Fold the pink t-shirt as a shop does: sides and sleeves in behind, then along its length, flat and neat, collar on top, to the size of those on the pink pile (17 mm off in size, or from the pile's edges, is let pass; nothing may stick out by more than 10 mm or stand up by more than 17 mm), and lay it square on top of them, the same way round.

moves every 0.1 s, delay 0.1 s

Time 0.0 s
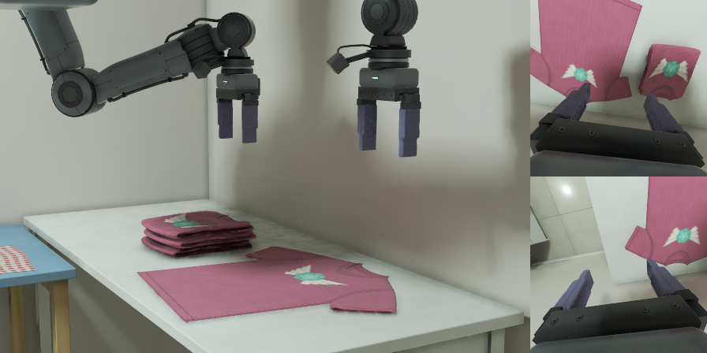C508 R547538577500600500451500587094e499440530 L484542669500600500451500587094e401519687

hold
B500496500
B500486500
B500473500
B500461500
B500450500
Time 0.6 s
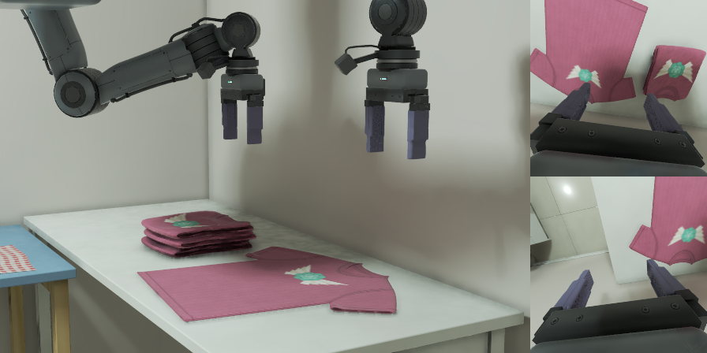C508 R550538571500600500451500587094e502440525 L488542662500600500451500587094e404519682

B500443500
B500439500
B500438500
B500441500
B500446500
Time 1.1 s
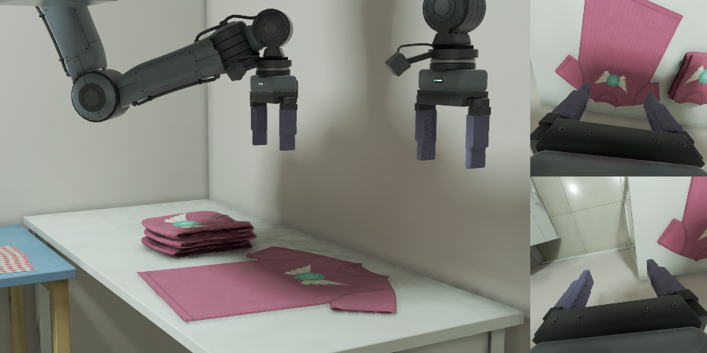C508 R565538545500600500451500587094e517440498 L502542636500600500451500587094e419519655

B500454501
B500465501
B500477500
hold
hold
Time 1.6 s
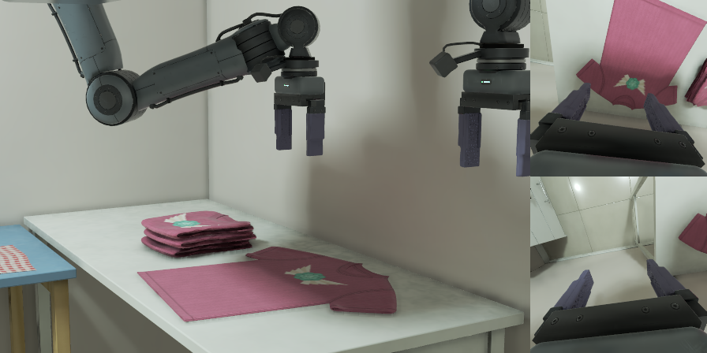C508 R576538524500600500451500587094e528440478 L513542616500600500451500587094e430519635

hold
hold
hold
hold
hold
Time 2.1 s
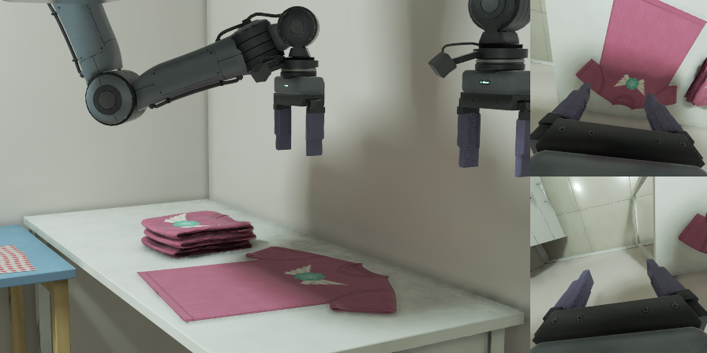C508 R576538525500600500451500587094e528440478 L513542617500600500451500587094e430519635

R500502500 L500502500
R500508500e500508500 L500508500e500508500
R500516500e500517500 L500516500e500517500
R499523500e500522500 L499523500e500522500
R500525500e500522501 L500525500e499522500
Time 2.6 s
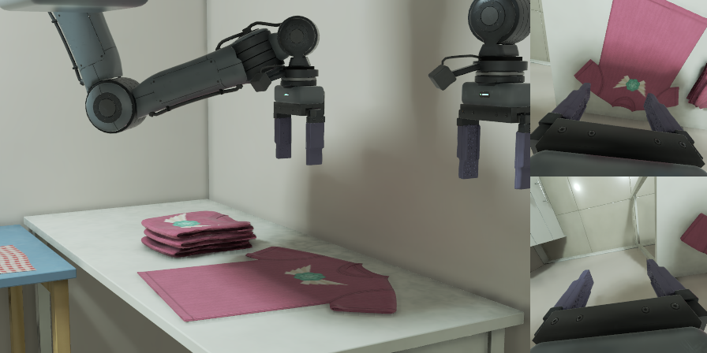C508 R576542525500600500451500587094e528444478 L513546617500600500451500587094e430522635

R500524500e500522501 L500524500e499521500
R500521500e500521500 L500521500e500520500
R500515500e499519499 L500515500e501520500
R501507500e499512499 L500507500e502513500
hold
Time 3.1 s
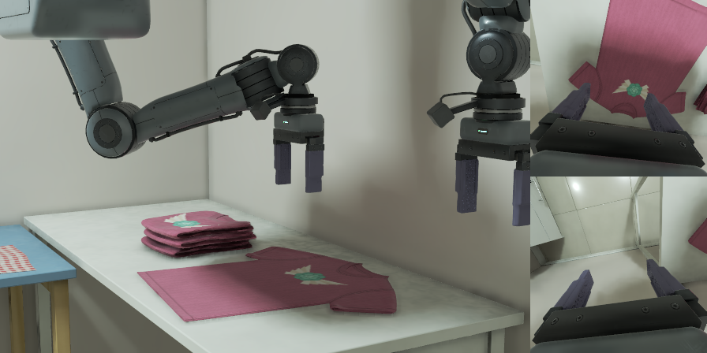C508 R576554525500600500451500587094e528456478 L513559617500600500451500587094e429534635

hold
hold
R499501500
R499501501500500500460 L500501501500500500460
R499502505500499500460 L501503505500500500460
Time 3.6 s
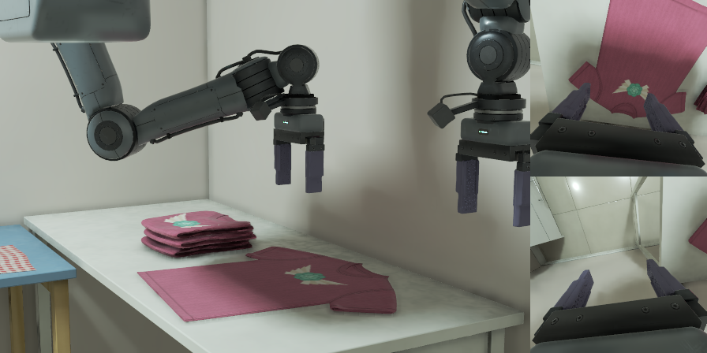C508 R576554525500600500451500587094e528457478 L513559617500600500451500587094e430535635

R498504509500497500460 L502506510500500500460
R497506513500496500500 L502507513
R496507514500495500460 L502508515500500500460
R496507516500495500466 L503509516500500500470
R496508517500495500500 L503509517
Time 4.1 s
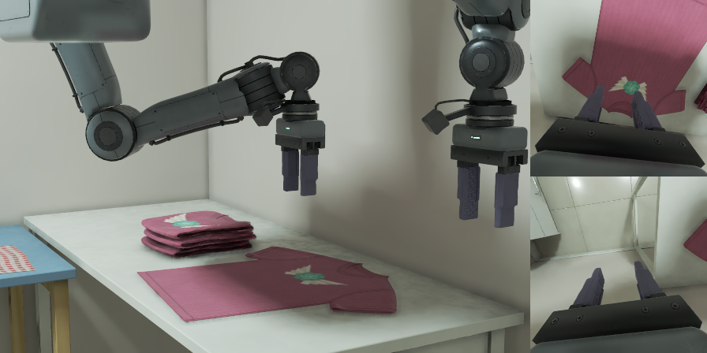C508 R574557531500600500445500584047e530457481 L514562623500600500451500587043e429535636

R496508518500494500500 L503510518
R495509519500494500500 L503511519
R494510520500494500500 L503511519
R494510521500493500500 L503511520
R495509522500493500500 L504511520
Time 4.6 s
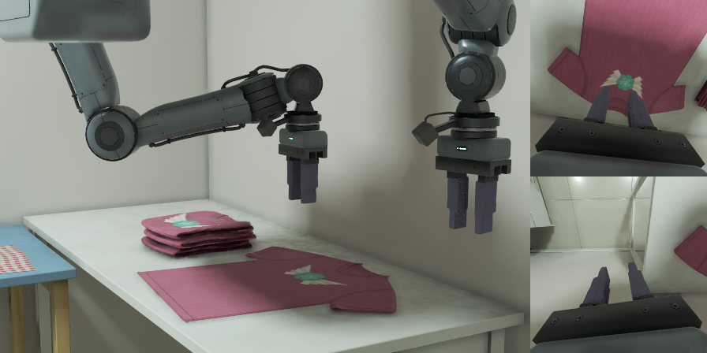C508 R572561540500600500437500578035e534460487 L515567632500600500451500587034e428535638

R495510522500493500500e509502517 L504511520
R494511523500493500500e508502517 L504511521
R494511524501492500500e509504519 L504511521
R494511524500492500500 L504511521
R494511524500492500500 L503512520
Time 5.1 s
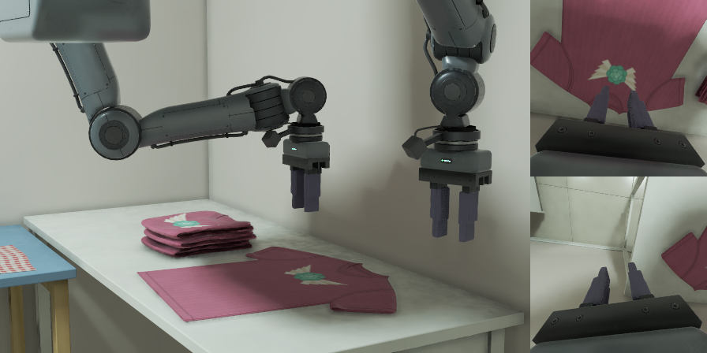C508 R568568554500600500426500567035e539461496 L518574644500600500451500587034e428535640

R494511525500492500500 L503511520
R494512526500492500500 L503511520500501500500
R494512526500492500500 L504511520500506500500
R493511526500492500500 L504510519500512499500
R493511525501492500500 L503510518500516500500
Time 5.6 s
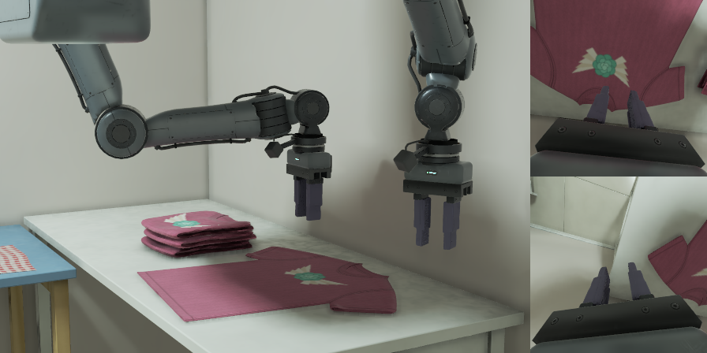C508 R565574568500600499416500555035e543466509 L519580655500600500457500590034e430535642

R493512525501492500500 L503510518500518500500
R494512526500492500500 L503510517500518500500
R494512526500492500500e503505528 L503509517501518500500
R493511525500492500500 L503509518501518500500
R494511525500492500500 L503509517500518499500
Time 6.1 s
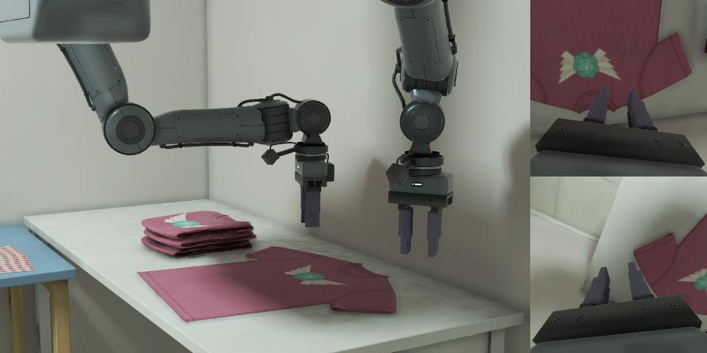C508 R561581582500600500409500541035e544470522 L521586665499600500489500599034e433534644

R494511525500492500500 L503509515500517499500
R494511524500492500500 L502508515500517500500
R494511523500492500500 L502508515500517500500
R494510523500493500500 L502508514500516500500
R494510522500493500500 L502507513500515500500
